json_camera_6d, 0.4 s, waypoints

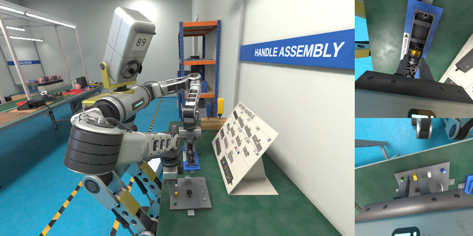R -19 272 637, 5 93 35, 0 -35 94, 23. L 68 164 880, 4 94 35, 100 -4 -1, 29. Base. Camera 524, -4 -94 -35
{"right": {"position": [-0.019, 0.272, 0.637], "rotation": [-0.999, 0.043, 0.015, -0.001, -0.353, 0.936], "gripper": 0.023}, "left": {"position": [0.068, 0.164, 0.880], "rotation": [-0.001, -0.351, 0.936, 0.999, -0.041, -0.014], "gripper": 0.029}, "base": [0.000, 0.000, 0.000]}

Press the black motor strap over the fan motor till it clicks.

{"right": {"position": [-0.019, 0.272, 0.637], "rotation": [-0.999, 0.043, 0.015, -0.001, -0.353, 0.936], "gripper": 0.023}, "left": {"position": [0.068, 0.166, 0.880], "rotation": [-0.001, -0.345, 0.939, 0.999, -0.047, -0.016], "gripper": 0.026}, "base": [0.000, 0.000, 0.000]}
